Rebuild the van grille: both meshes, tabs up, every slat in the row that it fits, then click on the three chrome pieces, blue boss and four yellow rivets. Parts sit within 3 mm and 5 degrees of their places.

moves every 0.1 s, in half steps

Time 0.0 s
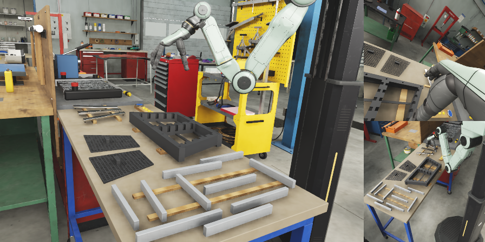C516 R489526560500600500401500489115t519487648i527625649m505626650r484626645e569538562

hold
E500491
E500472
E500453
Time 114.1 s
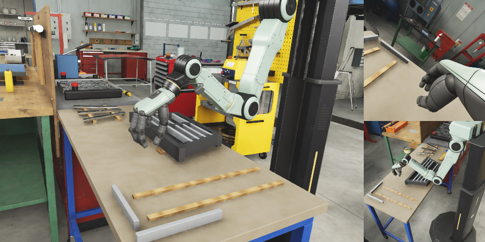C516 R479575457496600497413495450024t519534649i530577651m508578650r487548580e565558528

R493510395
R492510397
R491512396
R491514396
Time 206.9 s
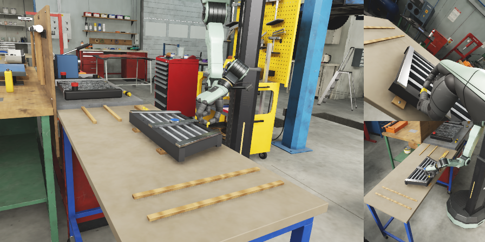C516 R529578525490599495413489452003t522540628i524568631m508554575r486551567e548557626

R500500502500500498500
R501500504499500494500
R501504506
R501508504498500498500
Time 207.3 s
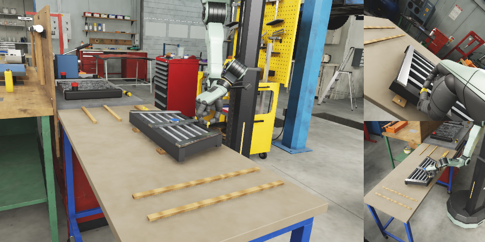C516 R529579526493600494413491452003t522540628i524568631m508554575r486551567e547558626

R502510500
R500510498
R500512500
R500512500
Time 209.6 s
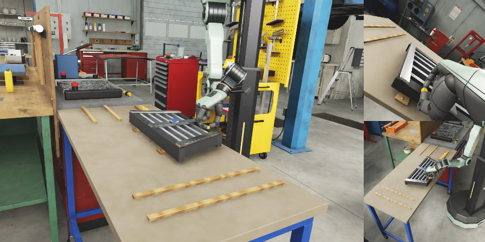C516 R530583526494600493413491452003t522540627i524569630m508554576r486551567e547558628

Ri500501500
R500498502t500499500
Rt500499500i499502500
R500494500t500495501i499504500
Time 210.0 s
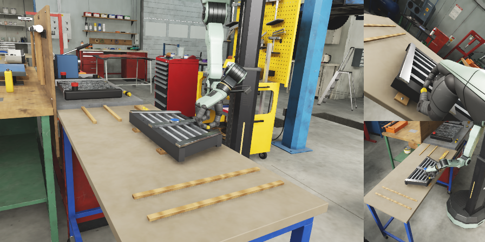C516 R530583526493600494413491452006t522538627i524570630m508554576r486551568e547558628

R500484500t500494501i499510500m500499505r500498505
R500466500t500496501i499508500m500498509r500499506
R500446500m500498509r500499506
R492434509500502500500t500501500m500500507r500499506
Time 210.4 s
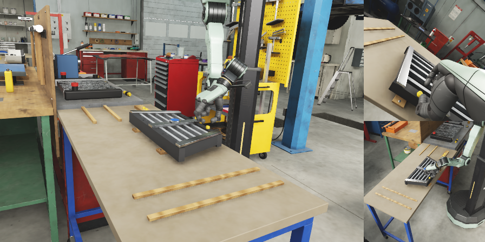C516 R530576526493600494413491452014t522532628i523579630m508552584r486550574e547557626

R477438529500508500500m500500505r500499505
R461452553502512500500r500499504
R448472571502516500500
R439488579502520500500
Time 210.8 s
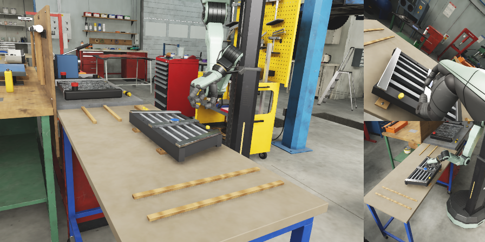C516 R522565537493600494409491460014t522533628i523579630m508552589r487549579e546558628

R438494583502520500500r500500501
R438496583502520502500
R438498581502520502500
R438500581502520500500
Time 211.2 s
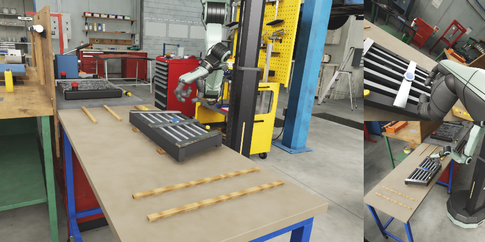C516 R508563555492600496404491474013t522533628i523579630m508552589r487549580e542561638

R438500583502520500500
R438502583504520503500
R438502583504520503500
R436502581502520502500
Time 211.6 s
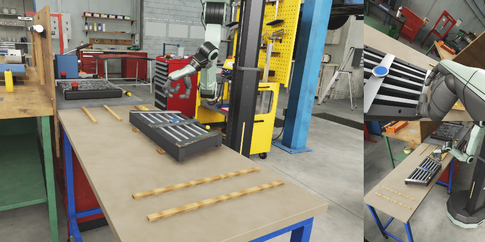C516 R495563574491600498401491488013t522533628i523579630m508552589r487549580e540563649

R436504581502520502500
R438510583502520502500
R440520582502518502500
R441530578502518502500
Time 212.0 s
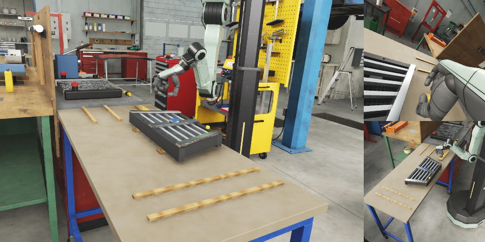C516 R481566592491600499400491502013t522533628i523579630m508552589r487549580e541564659

R444540574502518502500
R446548572502518502500
R448554571502518502500
R456560558502514502500
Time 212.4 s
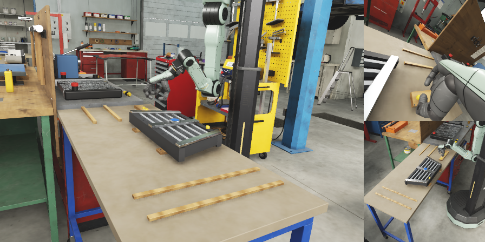C516 R469575608491600501402491516013t522533628i523579630m508552589r487549580e547564669

R477566533502508502500
R492564511
R498550500
R500532500
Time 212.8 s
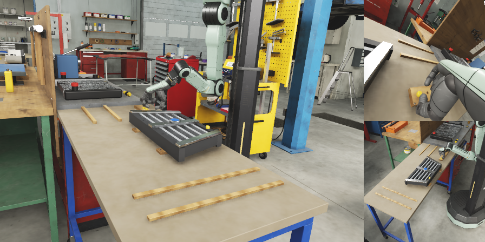C516 R466588612490600502402490519013t522533628i523579630m508552589r487549580e551563674

R500516500
hold
hold
R498514500i500499500
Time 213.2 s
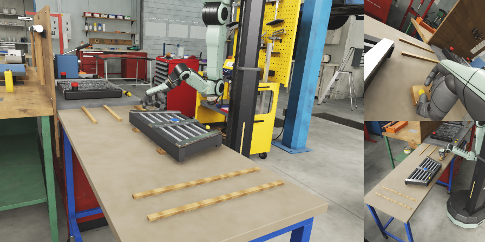C516 R466590612490599502402490519013t522533628i523579630m508552589r487549580e552563674

R496526499t500504500i500496500
R498520500i500495500
R500508500t500504500i500495500
Ri501495500
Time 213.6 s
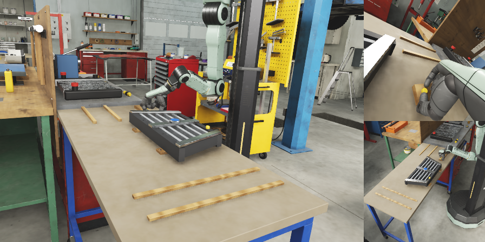C516 R465594612490599502402490519008t522537628i524576631m508552589r487549580e552563675

Ri501495500
Rt501501501i501495500
Rt500502501i500495500
Rt501498501i500499500
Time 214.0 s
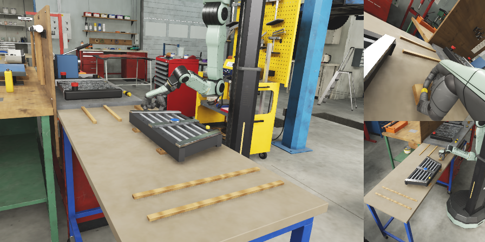C516 R465594612490599502402490519003t522538628i524569631m508552589r487549580e552563675

Rt501502499i501497498m500500499r500500498
Rt501507497i501493495m500500496r500500496
Rt502510496i502491494
R500500500t501509497i501492496m500500496r500500496
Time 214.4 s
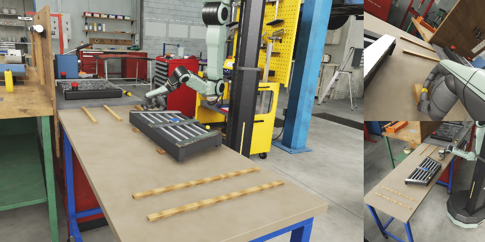C516 R465594612490599502402490519002t522539627i525569630m508552586r487549576e552563675

R500496500t502510497i502490496m500500496r500500497
R500490500m500500496r500500497
R500482500t501511496i502489495m500500496r500501497
R500464500m500500496r500501497
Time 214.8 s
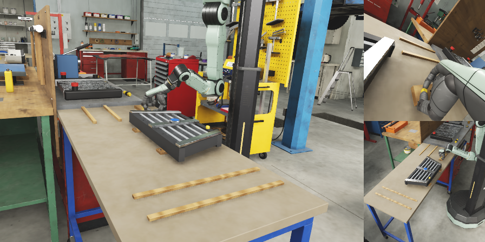C516 R465591612490599502402490519002t522539628i525568631m508552581r487549572e552563675

R500444498
R501424492m500501497r500501497
R503414478500496500500
R509424447500490498500
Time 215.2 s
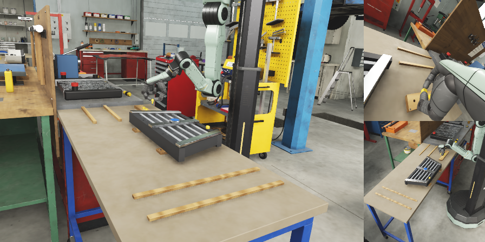C516 R466574608489599501402489517003t522539628i524568631m508553577r487550569e547564668

R513442417502486498500t501511495m500501498r500501498
R515452403502482500500
R518458400500482500500
R520472398498482498500
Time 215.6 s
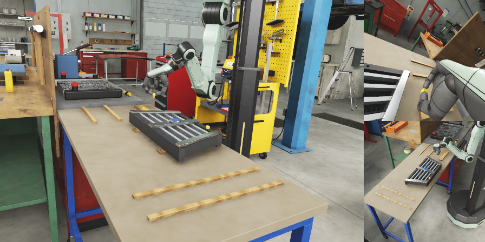C516 R470563587489599501401489504003t522539628i524568631m508554575r486551567e537564652

R521486394498480498500
R519494394498480500500
R519496394498480500500
R519498392498480500500
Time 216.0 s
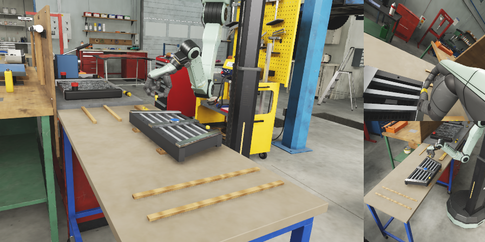C516 R474562563490599500401490489003t522539628i524568631m508554575r487551567e533561637

R519500392498480500500
R519502394498480500500
R519502392498480500500
R517504391498480500500
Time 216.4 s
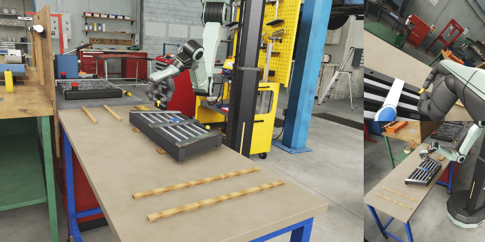C516 R479562539490599499404490474003t522539629i525567631m508554575r487551567e532556623

R519506394498480500500
R519506394496480499500
R519508394496478499500
R517518395498480500500
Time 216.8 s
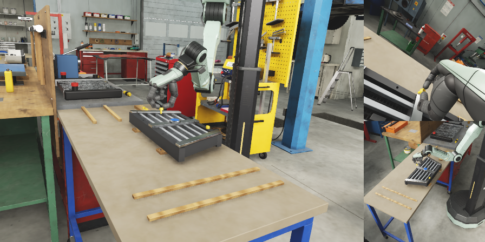C516 R483564515491600497409490460003t522539629i525567631m508554575r487551567e531549610

R518530402498482500500
R513546431496486499500
R506558462496492499500
R500554486t502512494i502491495
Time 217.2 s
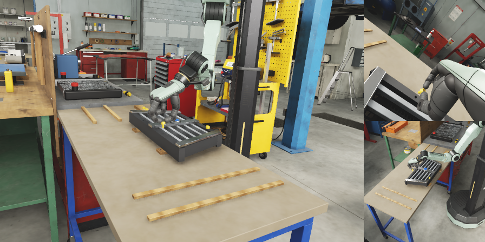C516 R486574501491600496413491452003t522539629i525567631m508554575r487551567e531544603

R498540498
R497524504
hold
R500500502
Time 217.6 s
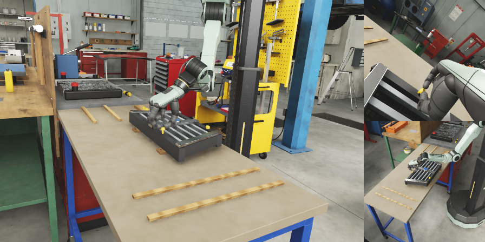C516 R485578501491599495413490452003t522539629i525568631m508554575r487551567e531545604

hold
hold
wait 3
R500500502504500501500
R499498504512500502500
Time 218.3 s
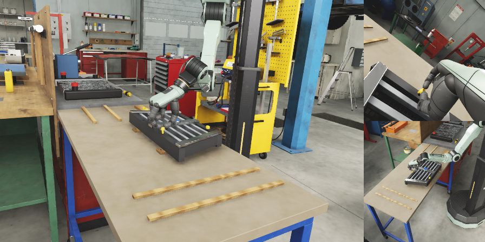C516 R485578502491600498413491452003t522539629i525568631m508554575r487551567e531545604

R499498506518500501500
R499504504
R500508502504500501500
R500512502
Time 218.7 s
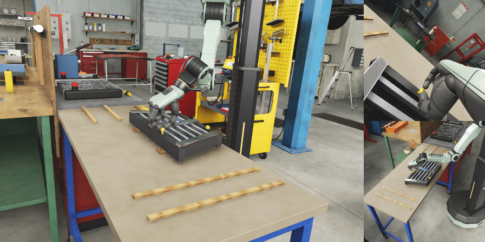C516 R485579503490599505413494451003t522539629i525568631m508554575r487551567e531543601

R500510500
R500510500
R500512500
hold
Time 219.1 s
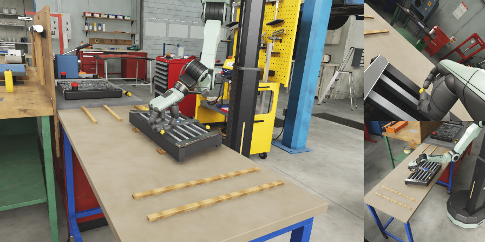C516 R485581503490599505413494451002t522540628i525568631m508554575r487551567e531543601

R500504502
hold
hold
R500504500t501511494
R500508500t501512494i501490495
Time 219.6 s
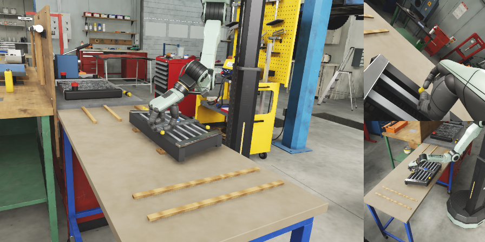C516 R485581503490599505413494451002t522540628i525568631m508554575r487551567e531543602

R500516500t501515492i502487493
R500524500t502517491i503485492
R500532500t503519490i504483490
R500538500t503520491i504480487
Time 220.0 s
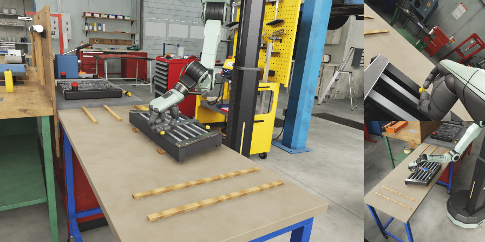C516 R485582503490599503413493452002t522540627i524568631m508554575r487551567e531543602

Rt503520491
hold
hold
R500518498t502510496i502489494
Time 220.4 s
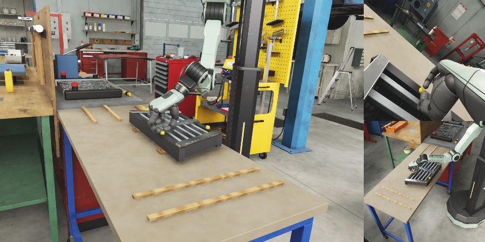C516 R485582503490599503413492452002t522540627i525568631m508554575r487551567e531544602

R500502498t501500500i500499500
R500498498t500499500i499500500
Ri499501500
Rt500499499i500502500
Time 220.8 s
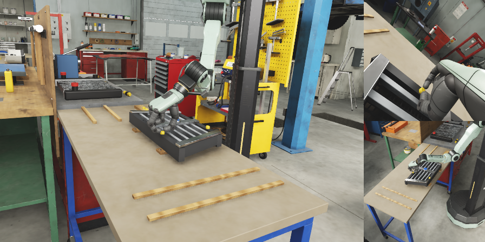C516 R485582503490599505413494451003t522539627i525568631m508554575r487551567e531544602

R500496502t500498500i500502500
R500486500t500495500i500506500m500500501r500500501
R498472500t500493501i499510500m500499506r500498506
R498450500t500495501m500499507
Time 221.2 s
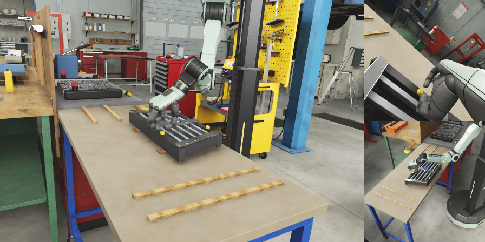C516 R485579503490599505413494451011t522534627i524575631m508554577r487551569e531543601

R497436508t500499502m500500507r500499506
R492440537500498500500i499501500m500500507r500499507
R483456568500494500500m500500506
R475476591498492500500m500499505r500499504
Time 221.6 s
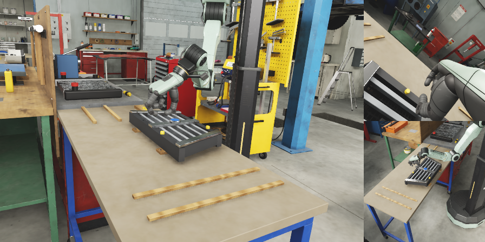C516 R483566510490599504414493449014t522533629i523579630m508553587r487549578e530545605

R474488601498492500500
R475496603500492498500r500500501
R473498603500494498500
R473498603500494500500
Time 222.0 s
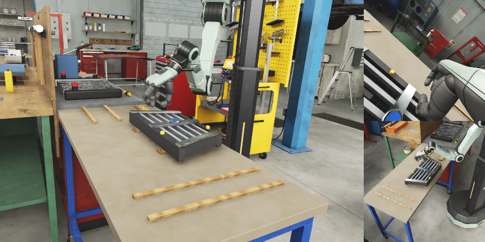C516 R477564533490600501417493445013t522533629i523579631m508552589r487548580e529555622

R473498603500492500500
R473500605500492500500
R473500605498492500500
R473500603498492500500
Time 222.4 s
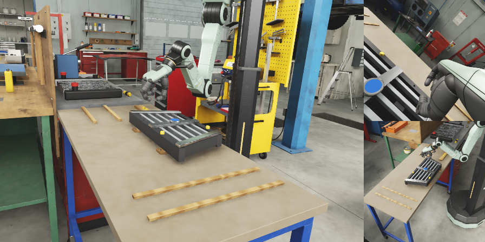C516 R472564556490600499421491440013t522533629i523579631m508552589r487548580e530561639

R473500603500492498500
R473502603500494498500
R474504601500494500500
R474510599500492500500
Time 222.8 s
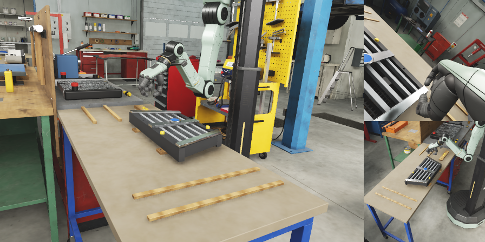C516 R466564579491600497424491435013t522533629i523579631m508552589r487548580e535564654

R474516597500494500500
R475518591500494500500
R476520587500494500500
R476522585500494500500
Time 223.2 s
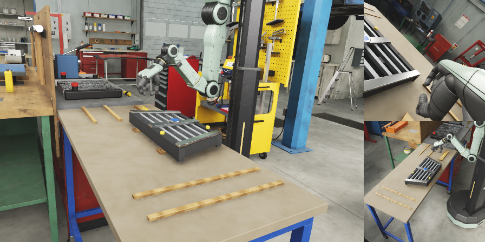C516 R461567597491600495428490431013t522533629i523579631m508552589r487548580e543564663

R478522584498494500500
R479520582498494500500
R479522582500494500500
R479522582500494498500
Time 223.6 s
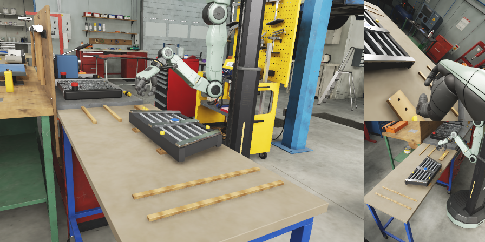C516 R456572618492599492432489428013t522533629i523579631m508552589r487548580e548564664

R478528584500496498500
R476536585500496500500
R484550562502496500500
R494562527
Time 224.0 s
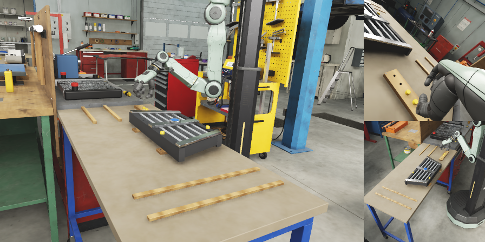C516 R451580635493599491435489425013t522533629i523579631m508552589r487548580e549564662

R499558506
R500542500502500500500
R500524500
hold
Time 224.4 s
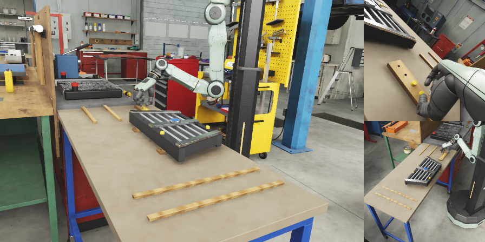C516 R451590636493599492435489425013t522533629i523579631m508552589r487548580e552564662

hold
hold
R498514500t500501500i500499500
R496526501t500504500i500496500
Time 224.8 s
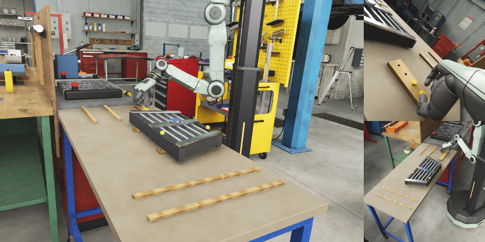C516 R451592636493599492435489425013t522533629i523579631m508552589r487548580e553564662

R498520502t501505500i501495500
Rt500504500i500495500
R500506500i501495500
Ri501495500
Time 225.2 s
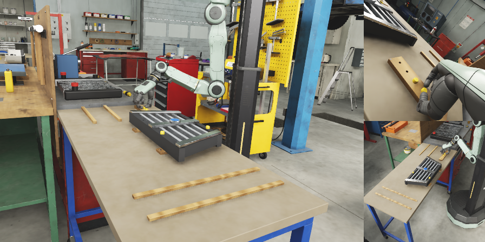C516 R451594636493599492435489425005t522538628i524573631m508552589r487548580e553564662

Rt500501501i501495500
Rt500502501i500495500
Rt500501499i500497498m500500499r500500499
Rt501505498i501494496m500500497r500500496
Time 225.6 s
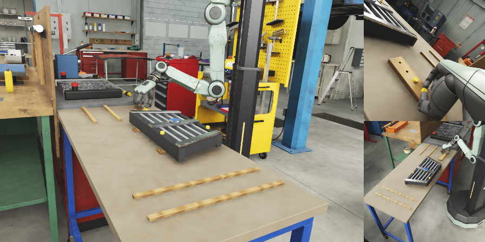C516 R451594636493599492435490425003t522539628i524569631m508552589r487548580e553564662

Rt501509496i502491494m500500496
Ri502492496m500500496r500500496
R500500498t502511497i502491496m500500496r500500497
R498496498m500500496r500500497
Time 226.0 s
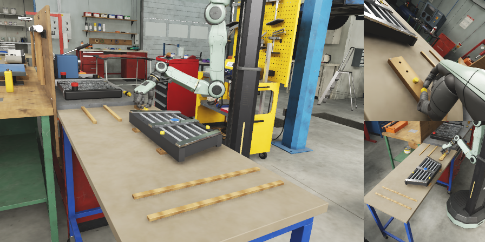C516 R451594636493599492435490425002t522539627i525568630m508552584r487548574e553564662

R498490500i501490495m500500496r500501497
R500482500m500500496r500501497
R500466498
R500450498t502511495i502490495m500500497r500501497
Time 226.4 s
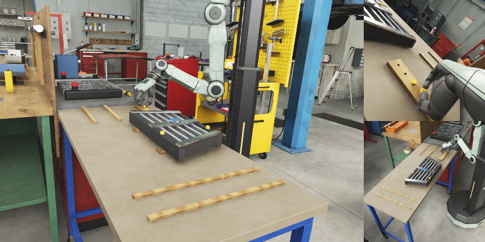C516 R451589636493599492435489425002t522540629i525568630m508552579r487549571e552564662

R500432490500502498500
R502422474t501512494i502489495m500501498r500501498
R509440447498504500500
R514466423498508500500m500502498r500501499
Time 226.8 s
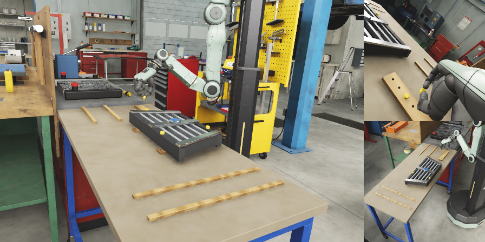C516 R452575630493599492433489426002t522540629i524568631m508553577r487551568e546564663

R520478414500510500500
R524478415500508500500
R527480419498508500500
R530480424498508500500
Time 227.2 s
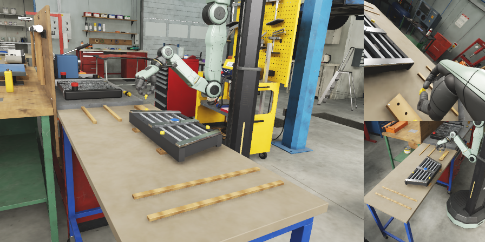C516 R457570611493600493428490431002t522540629i524568631m508555575r487551568e546564664

R536482425498508500500
R542482428498510502500
R546484430498510500500
R549486435498508500500
